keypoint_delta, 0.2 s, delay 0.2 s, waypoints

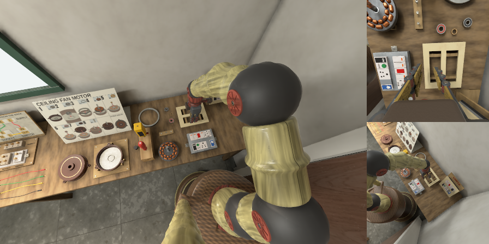R 59 801 402, 0 100 -1, -23 1 97, 34. Camera 908, 0 91 42, 100 0 0

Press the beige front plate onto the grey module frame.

R502506561504501497502501506
